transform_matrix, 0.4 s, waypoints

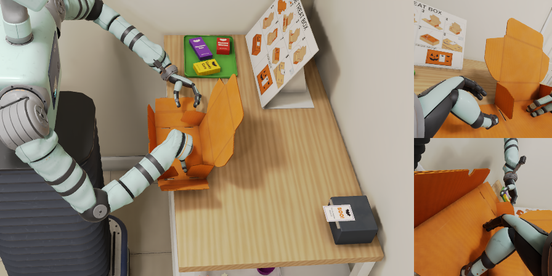R 445 -39 873, 22 -1 -98, 8 100 1, 81, tips 13 -8 103, 18 88 105, 4 90 106. L 461 169 913, 2 -86 -50, -100 -2 0, 43, tips 13 -11 105, 18 -67 105, 4 -68 105. Base. Camera 330 -1158 2190, 11 67 -73, 99 -9 6
right matrix: -0.972 0.084 0.218 0.445 0.085 0.996 -0.008 -0.039 -0.218 0.011 -0.976 0.873; gripper: 0.081; thumb: 0.013 -0.008 0.103; index: 0.018 0.088 0.105; middle: 0.004 0.090 0.106
left matrix: 0.011 -1.000 0.018 0.461 -0.502 -0.021 -0.864 0.169 0.865 0.001 -0.503 0.913; gripper: 0.043; thumb: 0.013 -0.011 0.105; index: 0.018 -0.067 0.105; middle: 0.004 -0.068 0.105
base: 0.000 0.000 0.000

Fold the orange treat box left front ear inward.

right matrix: -0.975 0.085 0.207 0.445 0.080 0.996 -0.031 -0.040 -0.209 -0.014 -0.978 0.862; thumb: 0.015 -0.005 0.104; index: 0.018 0.091 0.103; middle: 0.006 0.090 0.107
left matrix: 0.011 -1.000 0.009 0.376 -0.533 -0.014 -0.846 0.200 0.846 0.005 -0.533 0.905
